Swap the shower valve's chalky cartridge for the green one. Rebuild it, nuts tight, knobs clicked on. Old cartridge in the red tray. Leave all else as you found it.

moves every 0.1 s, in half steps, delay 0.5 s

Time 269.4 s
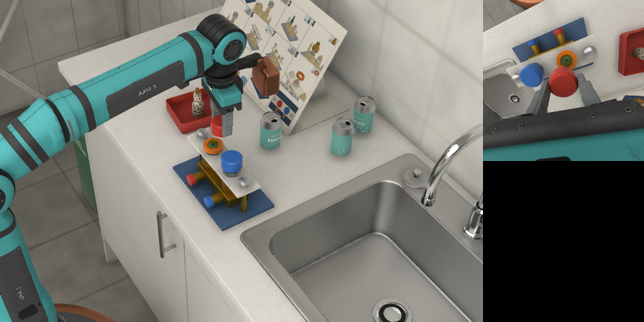C545 R491793571501600500452501588047

R498508499
R498516499
R498524499
R498524499
R498520499
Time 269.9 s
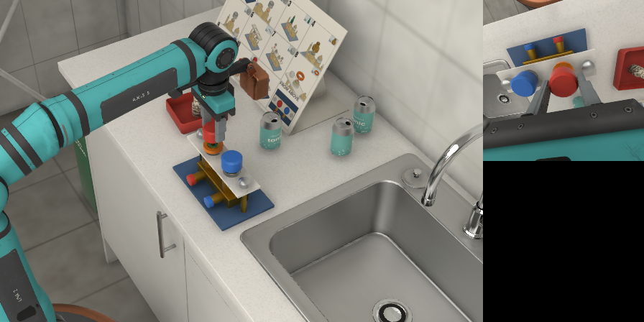C545 R490797572500600500447500585047

R499518497
R499516497
R499518497
R500520500
R500524500
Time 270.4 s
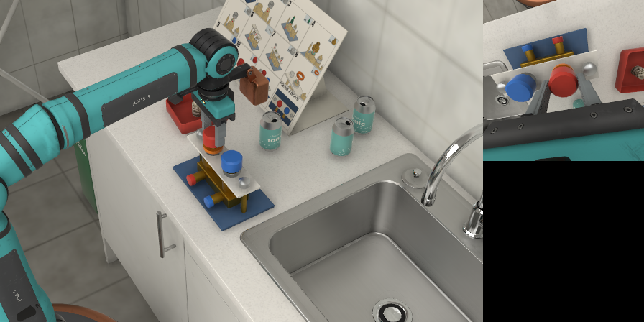C545 R490802572500600500448500585047

R499524497
R498522499
R498510499
R498500499
R498494499
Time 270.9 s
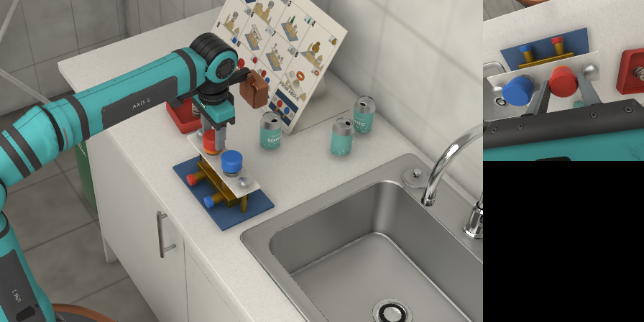C545 R490803572500600501448499585047

hold
R498492499
hold
hold
R498496499
R498498499498498499515
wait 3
R499494497
R499472497
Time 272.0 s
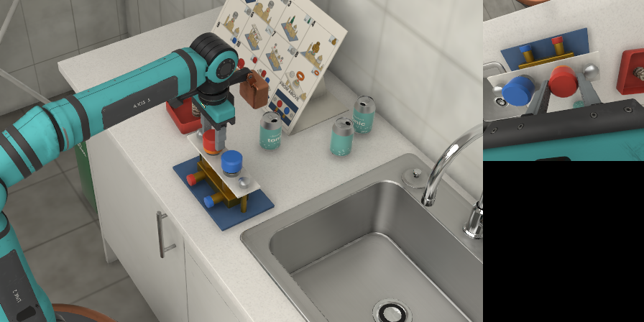C545 R490803572500600501447499585050

R499444497500500500528
R498408499
R498386499
R498392499
R498416499
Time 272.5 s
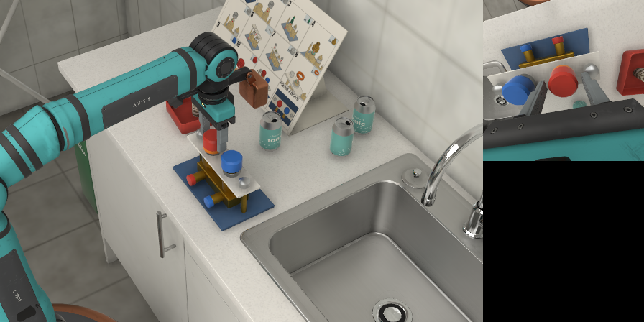C545 R490802572500600500447500585062

R497452498
R497478498
hold
hold
hold
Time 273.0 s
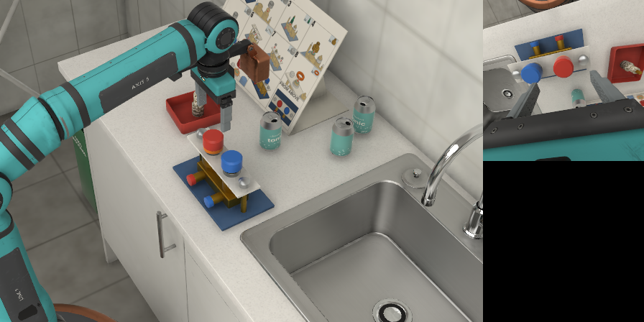C545 R490782572500600500447500585090

hold
hold
hold
hold
hold
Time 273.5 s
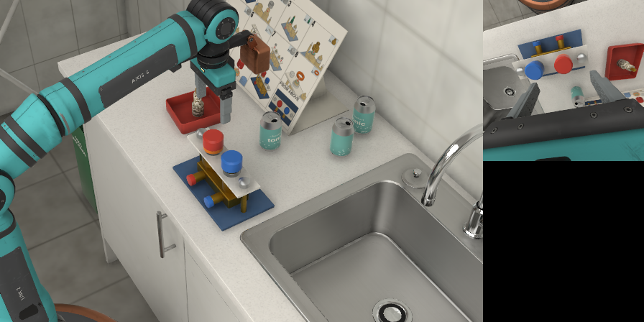C545 R490779572500600500447500585090

hold
hold
hold
hold
hold
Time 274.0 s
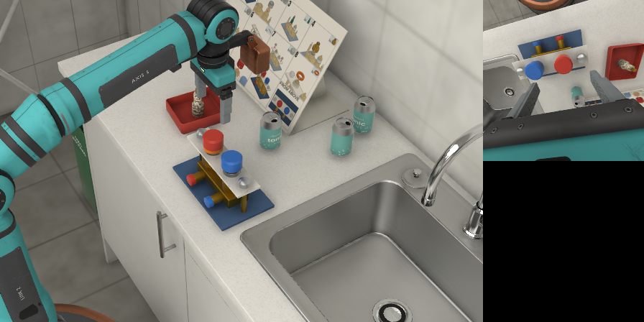C545 R490779572500600500447500585090

done
